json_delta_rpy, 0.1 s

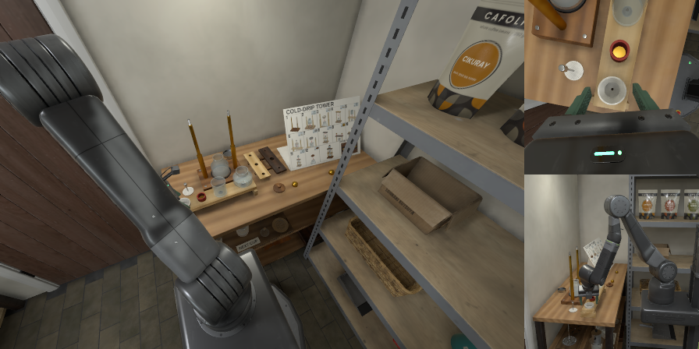R 466 52 798, 9 -36 -93, -97 -25 0, 76. Base. Camera -97 -33 1458, 62 -29 -73, -43 -90 0

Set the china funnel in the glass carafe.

{"arm": {"position": {"x": 0.0, "y": 0.1, "z": -2.8}}}
